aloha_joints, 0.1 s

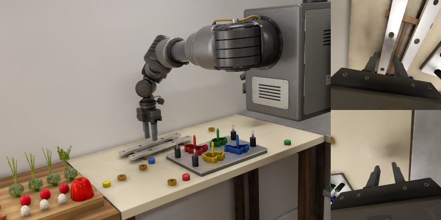R joints 99 33 -122 84 -64 11 -43, 580 -320 932, 0 0 -100, 8 -100 0, 34. L joints 88 -1 -132 35 -61 32 -128, 680 180 888, 0 0 -100, -99 -12 0, 42. Torso joints 790. Base. Camera -558 850 1347, 83 -50 -24, -53 -84 -8
[1.538, -0.011, -2.311, 0.613, -1.059, 0.564, -2.237, 0.39, 1.732, 0.571, -2.135, 1.464, -1.110, 0.184, -0.758, 0.30, 0.790, 0.000, 0.000, 0.000]

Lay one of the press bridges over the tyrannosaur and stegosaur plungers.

[1.524, -0.019, -2.324, 0.592, -1.048, 0.573, -2.237, 0.39, 1.732, 0.571, -2.135, 1.463, -1.110, 0.184, -0.758, 0.30, 0.790, 0.000, 0.000, 0.000]
